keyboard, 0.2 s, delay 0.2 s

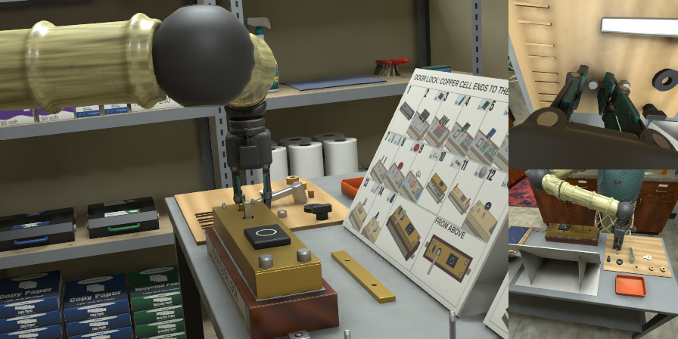R -30 354 1283, 0 100 0, 100 0 0, 28. Camera 381, -2 21 98, 100 8 0

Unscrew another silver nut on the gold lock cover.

> r18 s2 e1
